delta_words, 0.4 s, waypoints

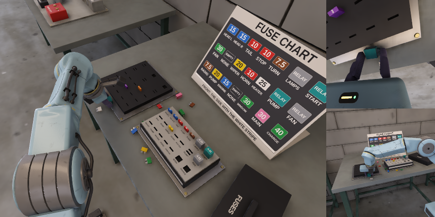R -184 569 482, 29 94 19, 42 6 -91, 38. Base. Camera 585, 1 78 63, 100 -2 0

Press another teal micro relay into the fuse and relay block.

R left 1 down 4 away 1 tipaway 0 close 4 B500500500
